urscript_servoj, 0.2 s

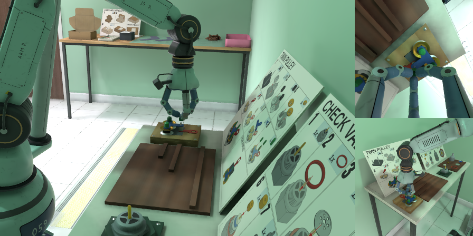R joints -34 4 103 -8 62 -81, 373 231 64, 1 1 -100, -47 88 1, 8, tips 0 -11 133, 11 6 133, -11 6 133. Torso joints 72. Base. Camera 598 -665 397, -24 91 -34, 96 27 3
servoj([-0.5994, 0.0671, 1.7962, -0.1415, 1.0772, -1.4105])
rq_move(241)
set_thumb([0.000, -0.011, 0.133])
set_index([0.011, 0.006, 0.133])
set_middle([-0.011, 0.006, 0.133])
set_torso([0.072])
set_base([0.000, 0.000, 0.0000])

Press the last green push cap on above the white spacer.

servoj([-0.5998, 0.0723, 1.8077, -0.1433, 1.0603, -1.4075])
rq_move(255)
set_thumb([0.000, 0.002, 0.124])
set_index([-0.006, -0.003, 0.119])
set_middle([0.007, -0.004, 0.118])
set_base([0.000, 0.000, 0.0001])
